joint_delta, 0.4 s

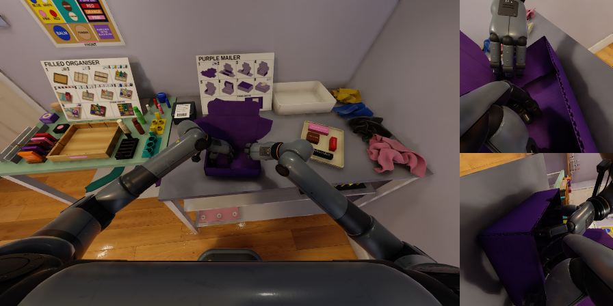R joints 6 41 -30 123 42 -48 -59, 535 -115 50, 66 -1 -75, 2 100 0, 27, tips 17 26 124, 26 69 124, 6 68 125, -14 68 121. L joints 28 35 -41 107 60 -67 -25, 513 35 19, 1 0 -100, -25 97 0, 47, tips 17 -15 124, 26 -79 125, 6 -79 125, -15 -79 121. Torso joints 604. Base. Head 0 53. Camera 121 0 591, 61 0 -79, 0 -100 0

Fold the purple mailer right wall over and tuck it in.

R476490491490455555476499t500500500i500497500m500500500r500500500 L496498495486501507487498t499499500i500501500m500500500r500500500 T499 B500500500
